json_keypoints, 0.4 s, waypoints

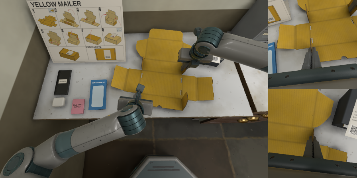R 749 -51 34, 19 -4 -98, -16 -99 1, 2. L 597 197 37, 58 -10 -81, -16 -99 1, 2. Base. Camera 383 211 636, 38 1 -92, -1 -100 -1
{"right": {"points": [725.4, -46.8, 151.7, 750.5, -40.4, 34.0, 746.8, -62.4, 34.1]}, "left": {"points": [527.5, 208.5, 133.5, 595.5, 185.6, 36.6, 599.1, 207.7, 36.5]}, "base": [0.0, 0.0, 0.000]}

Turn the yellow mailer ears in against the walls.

{"right": {"points": [703.7, -51.4, 150.2, 749.0, -44.9, 38.8, 747.3, -65.1, 38.8]}, "left": {"points": [569.0, 180.6, 157.8, 599.0, 167.8, 41.9, 600.6, 187.8, 41.8]}, "base": [0.6, 0.1, 0.000]}
